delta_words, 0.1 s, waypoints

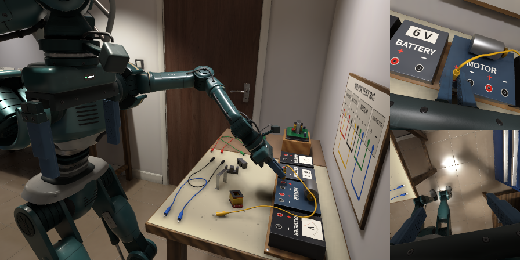R -158 144 326, 0 100 0, -36 0 -93, 110. L 304 410 747, 68 71 -20, -29 0 -96, 10. Base. Camera 500, 0 32 95, 100 -1 0

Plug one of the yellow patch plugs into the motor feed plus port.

R right 1 L down 4 tipaway 0 close 10 B500500500
